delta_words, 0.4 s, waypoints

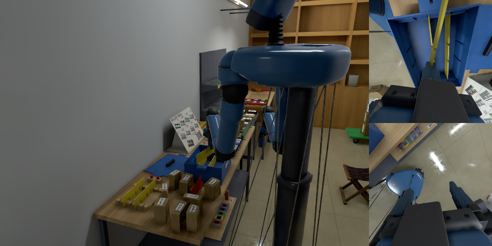R 525 683 1700, 0 100 8, 74 -5 67, 94. L 152 655 1584, -2 100 9, -79 -7 61, 3. Base. Camera 1700, -1 30 95, 100 2 0

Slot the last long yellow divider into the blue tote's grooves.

R down 1 L right 39 down 10 away 29 tipnear 4 ccw 18 tipright 2 close 3 B500500500
